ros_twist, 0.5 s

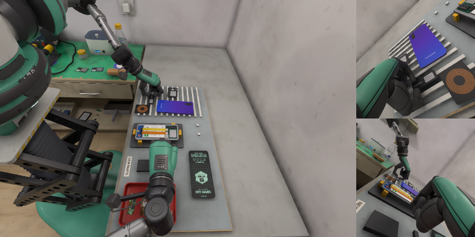R 430 -61 70, -1 64 -77, 1 77 64, 0, tips 21 44 80, 17 46 124, 6 44 74, -10 40 66, -22 39 60. L 383 248 20, 1 0 -100, -100 0 -1, 7, tips 17 -31 106, 18 -62 108, 6 -43 70, -9 -40 62, -21 -39 56. Base. Camera 457 -335 538, 6 65 -75, 100 -2 6

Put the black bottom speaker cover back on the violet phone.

right_twist: {linear: {x: 0.004, y: -0.017, z: 0.000}, angular: {x: 0.00, y: 0.00, z: 0.00}}
right_gripper: {position: 0.000}
right_thumb: {thumb_x: 0.000, thumb_y: 0.000, thumb_z: 0.000}
right_index: {index_x: 0.001, index_y: 0.002, index_z: 0.000}
right_middle: {middle_x: 0.000, middle_y: 0.000, middle_z: 0.000}
right_ring: {ring_x: 0.000, ring_y: 0.000, ring_z: 0.000}
right_little: {little_x: 0.000, little_y: 0.000, little_z: 0.000}
left_twist: {linear: {x: 0.000, y: 0.000, z: 0.000}, angular: {x: 0.00, y: 0.00, z: 0.00}}
left_gripper: {position: 0.003}
left_thumb: {thumb_x: 0.000, thumb_y: 0.000, thumb_z: 0.000}
left_index: {index_x: 0.000, index_y: 0.000, index_z: 0.000}
left_middle: {middle_x: 0.000, middle_y: 0.000, middle_z: 0.000}
left_ring: {ring_x: -0.002, ring_y: -0.002, ring_z: -0.001}
left_little: {little_x: 0.001, little_y: -0.001, little_z: -0.002}
cmd_vel: {linear: {x: 0.000, y: 0.000}, angular: {z: 0.000}}
